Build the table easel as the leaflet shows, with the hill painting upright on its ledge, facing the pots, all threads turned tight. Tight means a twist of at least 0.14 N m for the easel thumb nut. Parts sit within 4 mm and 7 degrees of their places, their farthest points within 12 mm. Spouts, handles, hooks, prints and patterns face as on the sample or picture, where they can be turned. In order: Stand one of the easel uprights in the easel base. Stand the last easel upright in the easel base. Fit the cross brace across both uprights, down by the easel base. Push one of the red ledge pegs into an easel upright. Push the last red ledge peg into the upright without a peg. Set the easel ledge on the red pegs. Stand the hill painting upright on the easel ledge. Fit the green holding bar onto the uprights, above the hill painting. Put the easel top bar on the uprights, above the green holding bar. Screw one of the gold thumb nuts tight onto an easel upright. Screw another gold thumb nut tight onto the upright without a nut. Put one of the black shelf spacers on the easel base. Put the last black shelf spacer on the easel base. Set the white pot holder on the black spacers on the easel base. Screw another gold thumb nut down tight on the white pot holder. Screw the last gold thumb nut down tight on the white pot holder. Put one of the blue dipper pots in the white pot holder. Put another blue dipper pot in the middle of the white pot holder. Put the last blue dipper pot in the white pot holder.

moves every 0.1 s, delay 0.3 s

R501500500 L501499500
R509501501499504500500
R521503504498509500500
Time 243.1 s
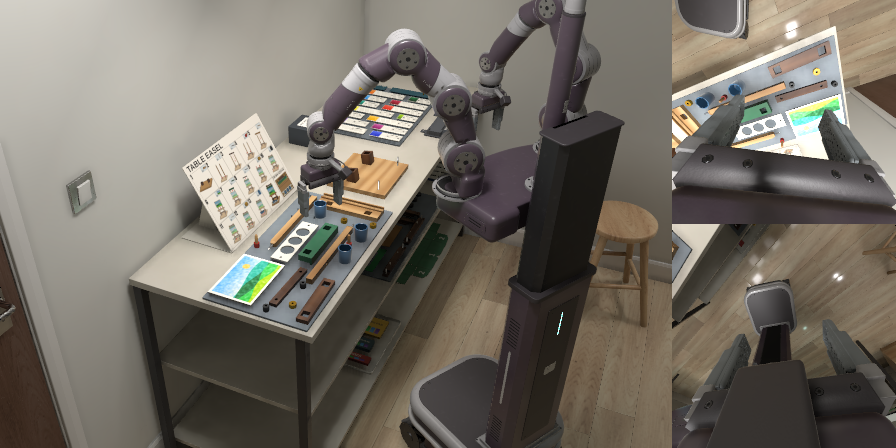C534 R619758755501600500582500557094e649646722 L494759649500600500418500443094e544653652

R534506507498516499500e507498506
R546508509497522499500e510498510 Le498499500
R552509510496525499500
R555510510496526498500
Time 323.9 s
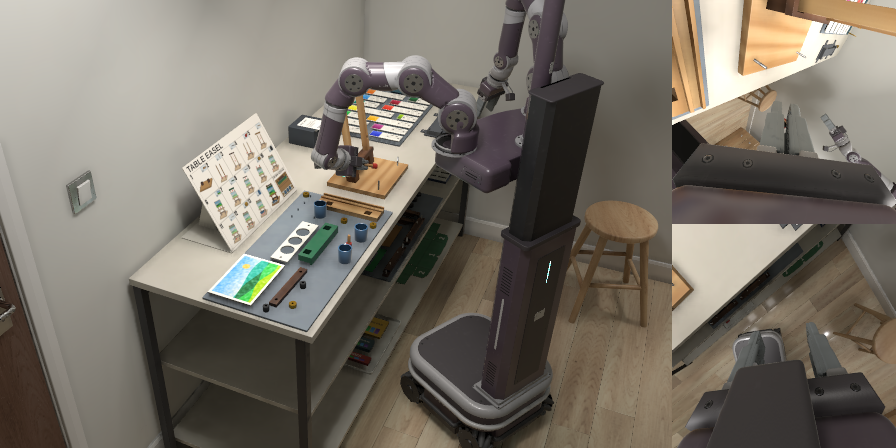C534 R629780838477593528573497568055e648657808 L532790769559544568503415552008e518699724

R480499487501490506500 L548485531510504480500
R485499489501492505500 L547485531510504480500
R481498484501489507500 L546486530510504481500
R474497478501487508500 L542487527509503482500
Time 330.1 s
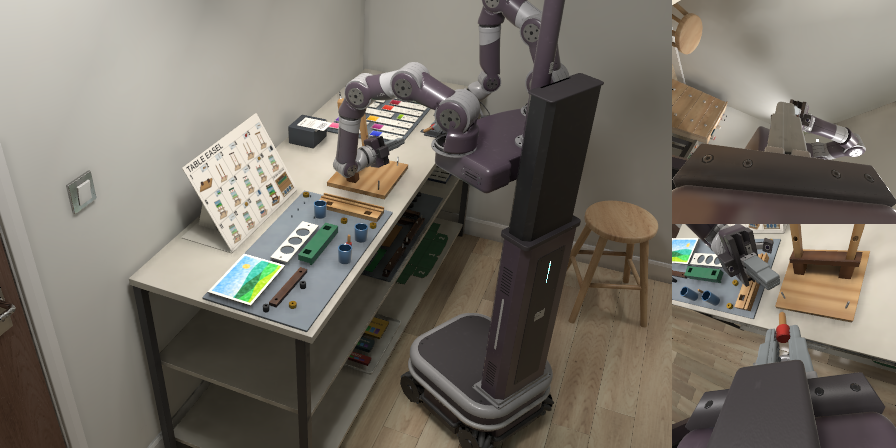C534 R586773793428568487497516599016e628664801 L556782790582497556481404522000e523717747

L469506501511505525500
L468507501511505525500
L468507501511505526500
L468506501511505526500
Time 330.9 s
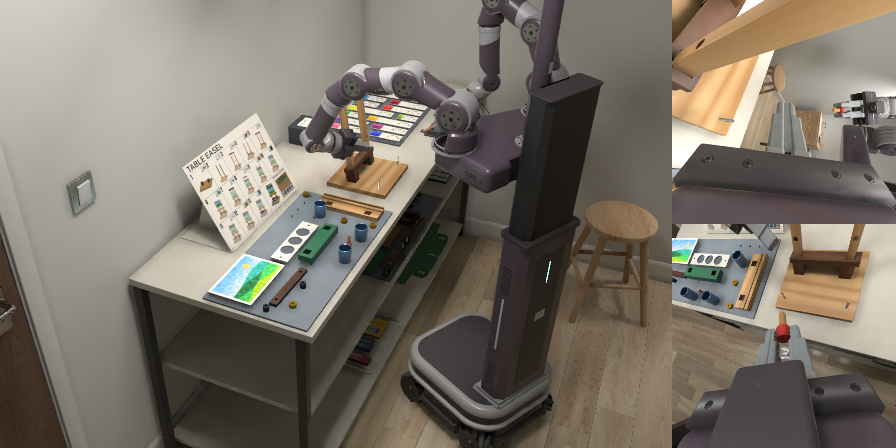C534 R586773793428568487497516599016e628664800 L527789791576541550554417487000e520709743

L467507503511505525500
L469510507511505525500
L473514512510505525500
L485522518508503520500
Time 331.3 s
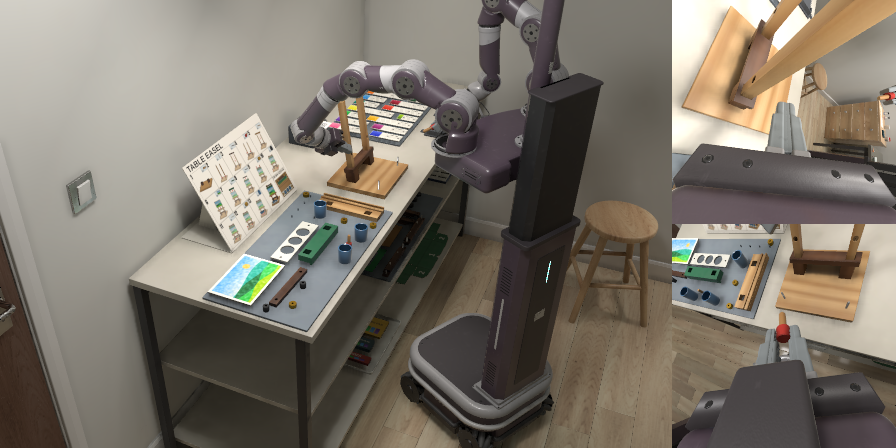C534 R586773793428568487497516599016e628664800 L512792792561559553578445470000e520707741

L497527523506502515500
L505524521503501508500
L508516515501500503500
L507508507
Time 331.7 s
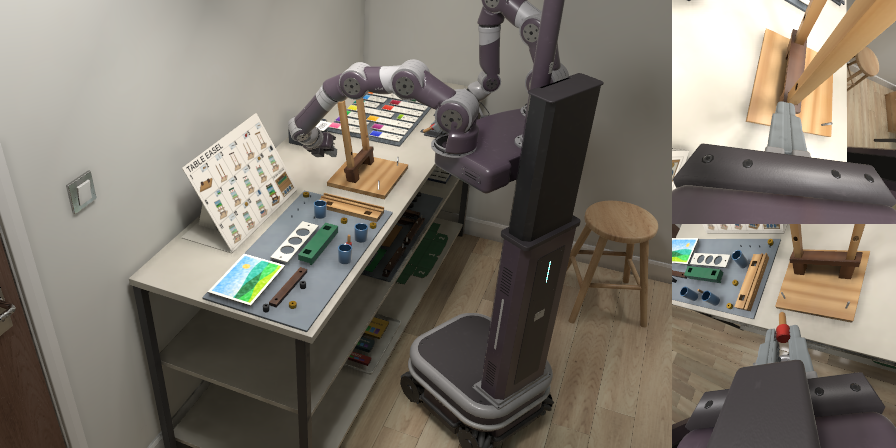C534 R586773792428568487497516599016e628664800 L503800798544568558588478459000e521711743

hold
hold
hold
R491504500501502502500
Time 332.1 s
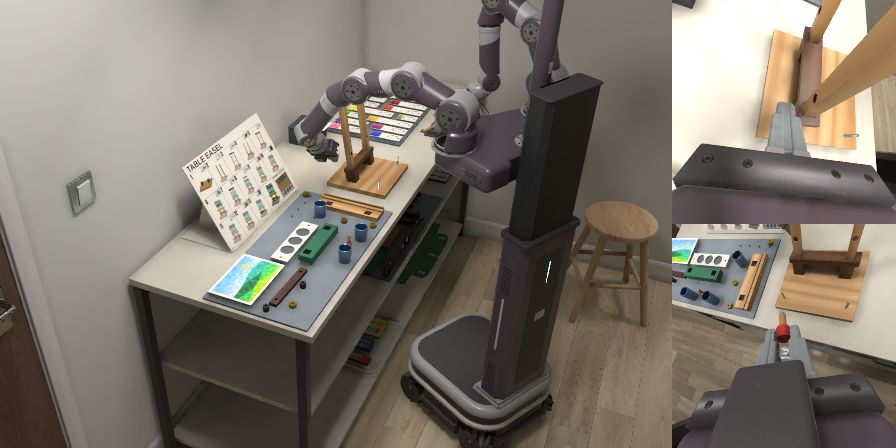C534 R586773793428568487497516599016e628664800 L505806803541570559589483458000e522714746

R480510501502505503500
R470515502503508504500
R462518502504510505500
R458520501505510505500
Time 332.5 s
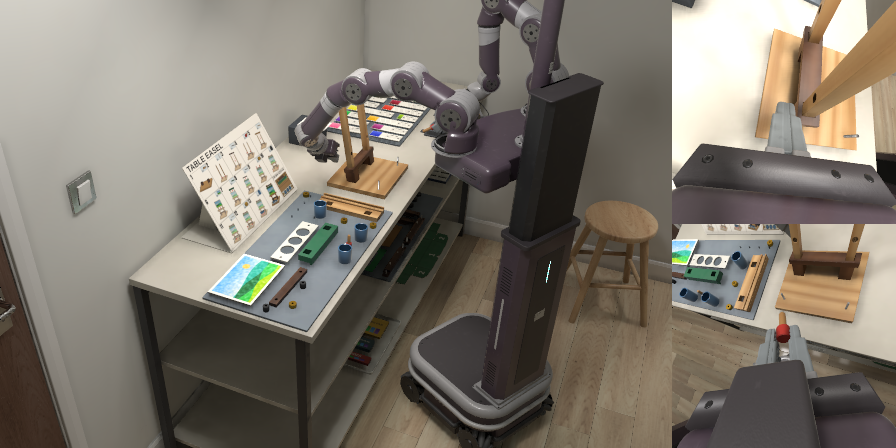C534 R583774793427567489499515599016e624667799 L505806803541570559589483458000e522714746

R457520502505511506500
R457520502505512506500
R457521502505512506500
R457520502505511506500
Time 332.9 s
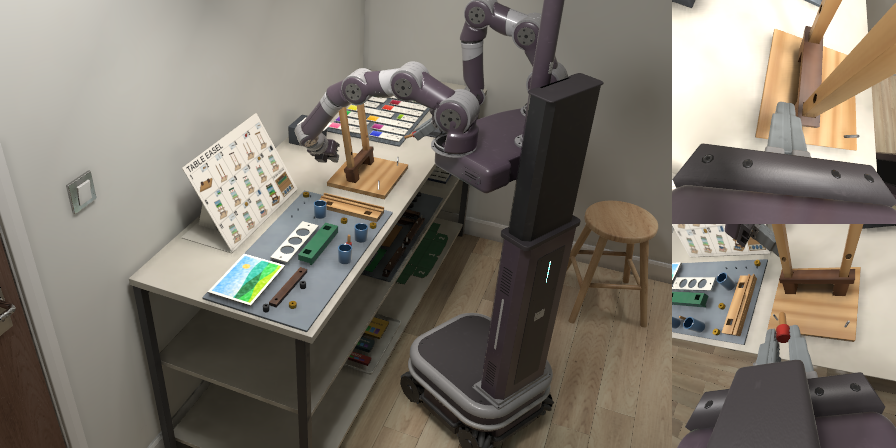C534 R566783794422562503512509599016e610679791 L505806803541570559589483459000e522714746

R457520502505511506500
R460519502505511505500
R464517501504510505500
R472513501503507504500
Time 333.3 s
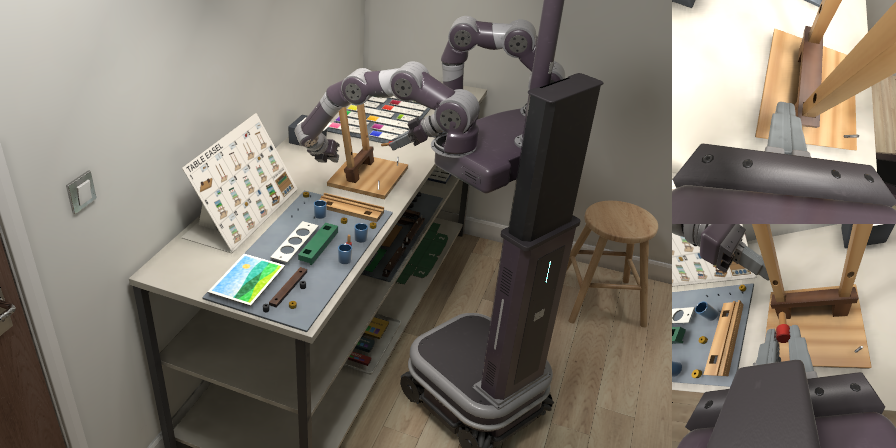C534 R547792795419555521527504596016e598693781 L505806803541570559589483459000e522714746

R481508501502505503500
R492504500
R499501499
R501499499
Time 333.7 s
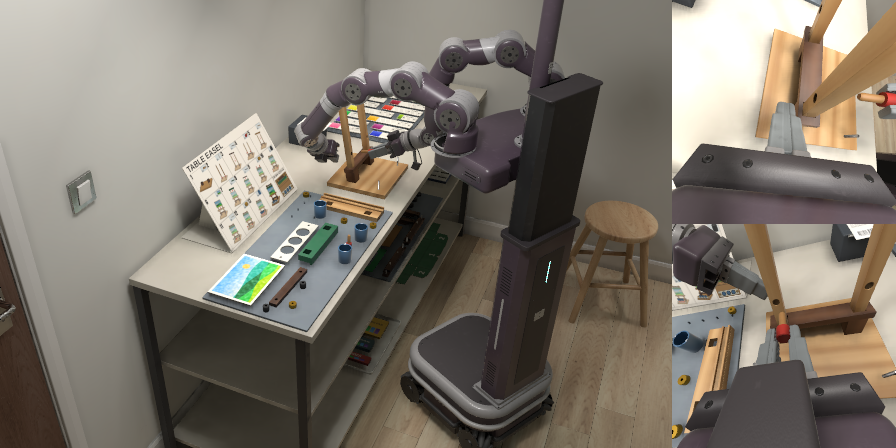C534 R532799796419548534539501592016e593704775 L505806803541570559589483459000e522714746

hold
L502499500
R497500499 L506501501
R494501499500500499500 L511503503
R494501500 L514505503
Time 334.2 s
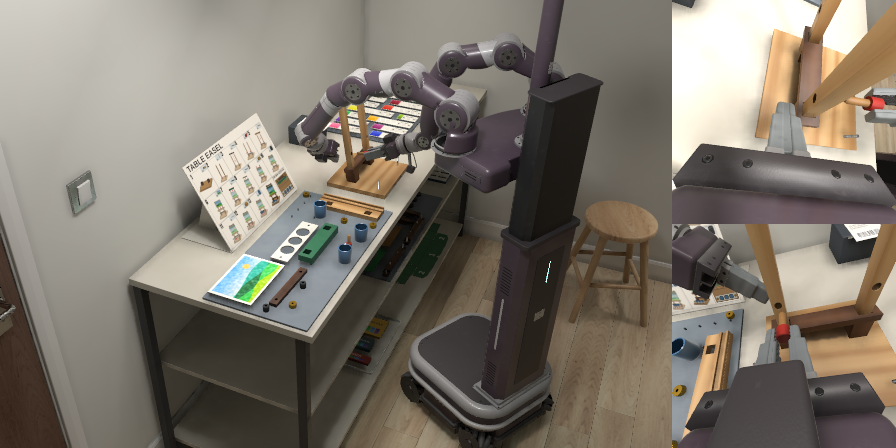C534 R531800796419547535540501592016e593705774 L505806803541570559589482458000e522714746

R495500501 L514504502
R497499501 L511501500
L508500499
R502499500 L505499499
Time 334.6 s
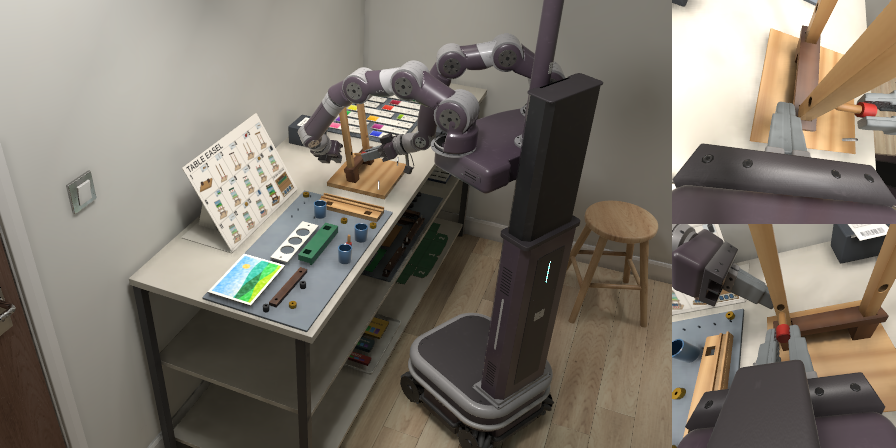C534 R529801796420548535540500592016e592705774 L508808804541570559589482459000e523714747

hold
hold
hold
R500499500
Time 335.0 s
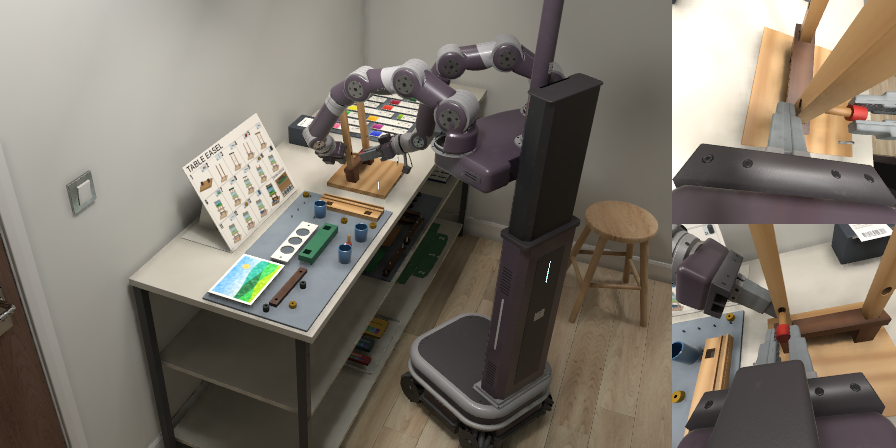C534 R527801796420548535540500592016e592706774 L511808804541570559589483459000e524713748

R498499501
R497500502 L502498499
R496500503
R496500503 L503499499
R496499502
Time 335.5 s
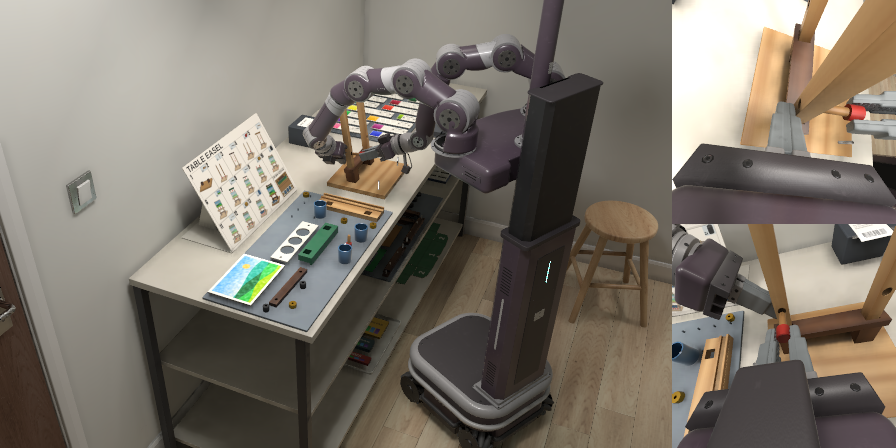C534 R527801797420548535540500591016e592706774 L511808804541570559589482458000e524713748

R496500502
R495500503 L503499499
R495500503 L504498499
R494500503
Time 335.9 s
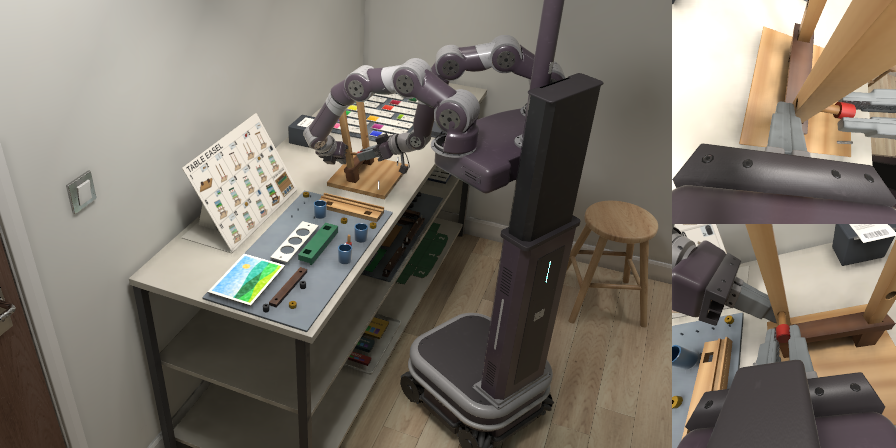C534 R525801798420548535540500591016e591707775 L512808804541570559589483459000e524712748

R494500503
R494500503
R494500503
R494500503
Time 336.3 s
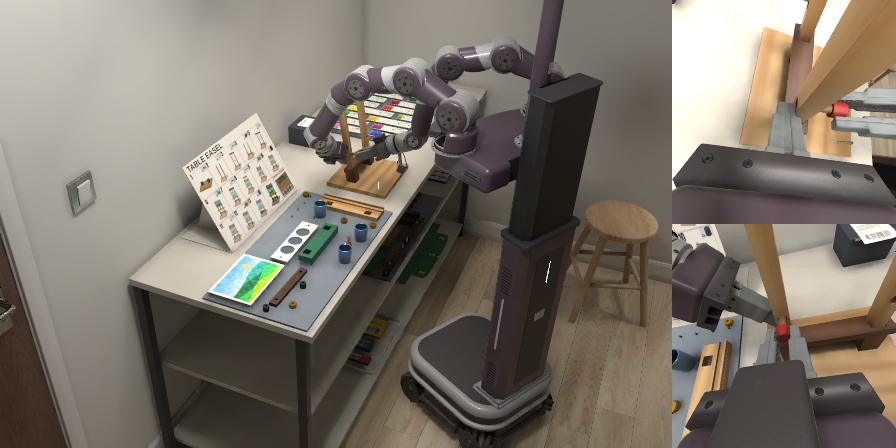C534 R523802799420548535540500591016e591708775 L512808804540570559590483459000e524712747

R494500503
R494500503
R494500503
hold
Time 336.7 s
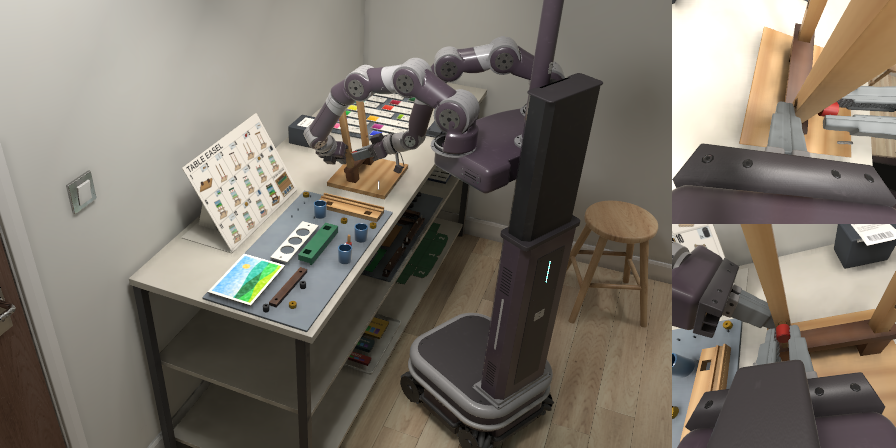C534 R520802800420548535540500591016e591709776 L512808804540570559590483459000e524712747

R496500502
hold
hold
R496500502500500501513 L498498501
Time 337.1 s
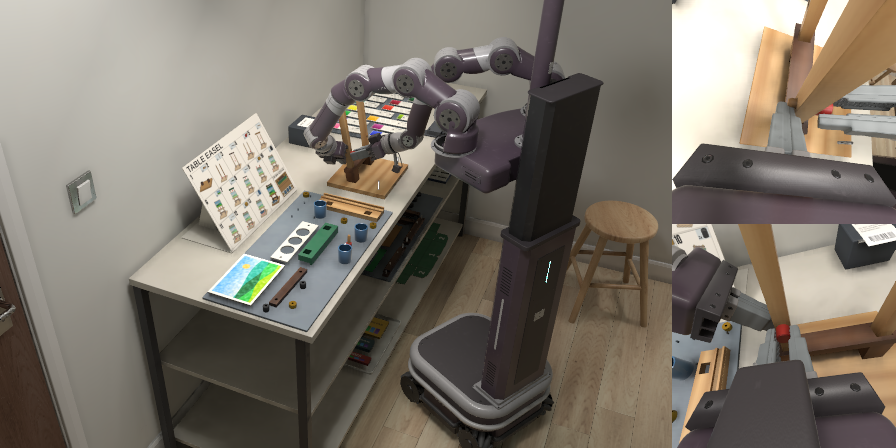C534 R519802800420548535540500591016e591709776 L512808804540570559590483459000e524712748

R498499501 L491496502
R507498498500500500500 L485489496500500500500
R517494493 L485481486500499501540
R519485491 L492475477499497501500
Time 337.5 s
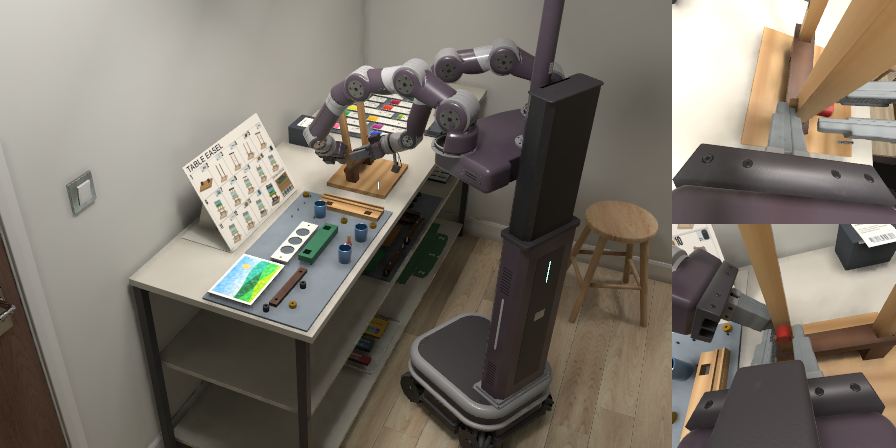C534 R518802800420548535541501591029e591710777 L510808804541570559589482459000e524713747

R516477492 L500473471497494502500
R510475496 L508471465494491502500
R504477499 L513469460493490503500
R501486500 L516468458492489503500
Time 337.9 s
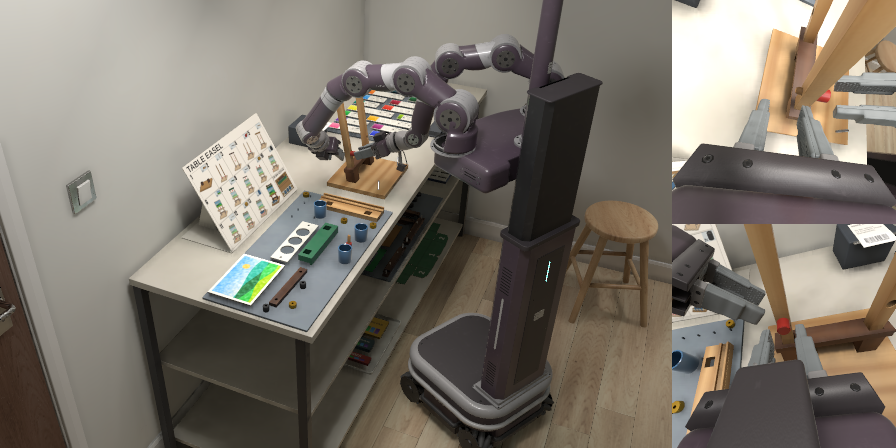C534 R525797797420548535540500592029e592703775 L505799796537571560592483464040e523703742

L516468457492489503500
R501498500 L516468457492489502500
L516468457492489502500
L516468457492489502500
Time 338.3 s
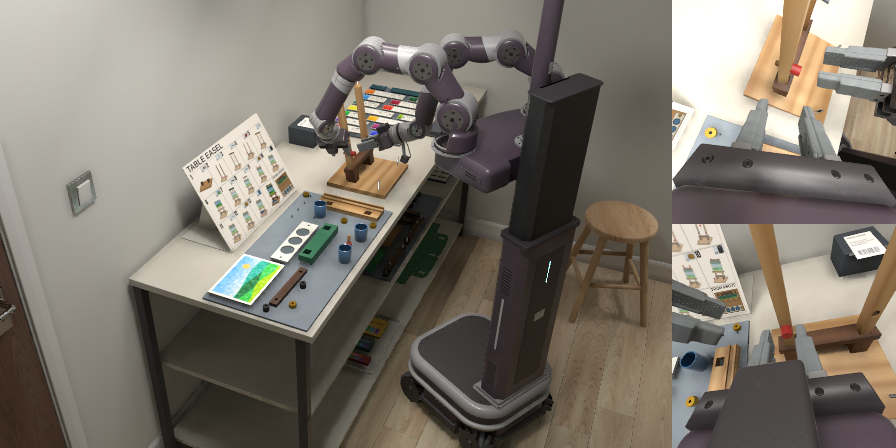C534 R525791797420548535540500591029e594697774 L510785778523579557597485481040e532681731

L516469457492489502500
L515469458492489503500
L514471461492490502500
L512478469494492501500
